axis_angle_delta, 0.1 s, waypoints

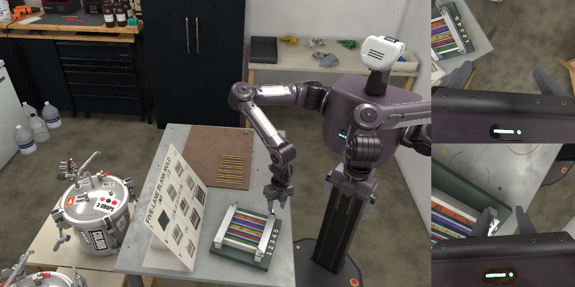R 390 -151 83, 1 1 -100, -86 52 0, 44. L 511 122 404, 0 0 -100, 0 100 0, 110. Base. Camera 1259 277 1162, -59 -51 -62, -65 76 -1

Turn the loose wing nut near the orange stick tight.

right position: -0.8 0.9 0.0; rotation: -0.05 0.21 0.98 2.9; gripper: 4.3
left position: 0.0 0.1 0.0; rotation: -0.84 -0.40 0.37 0.1
base: 0.0 0.0 0.0
